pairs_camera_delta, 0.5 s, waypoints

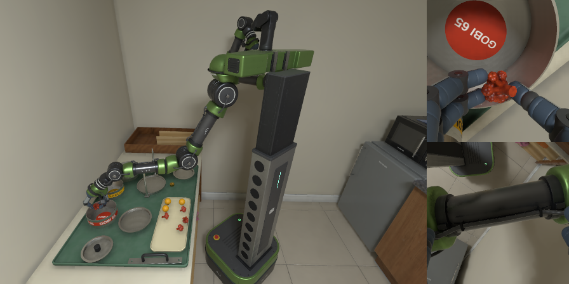R 232 -492 1305, -3 88 48, -66 -37 65, 126, tips 0 -75 146, 12 74 147, -12 74 147. L -594 322 1047, -34 79 51, -77 8 -63, 19, tips 0 18 146, 12 -19 146, -12 -19 147. Base. Camera 1697, 3 -88 -48

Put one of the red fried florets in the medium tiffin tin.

R: position x=-1 y=+0 z=+1 | L: position x=-1 y=+33 z=+18 rotation rx=+0.3 ry=-0.2 rz=+0.5 grip=-15 thumb thumb_x=+0 thumb_y=-4 thumb_z=-1 index index_x=+0 index_y=+3 index_z=-1 middle middle_x=+0 middle_y=+3 middle_z=-1 | base forward=+0 left=+0 turn_left=+0.0
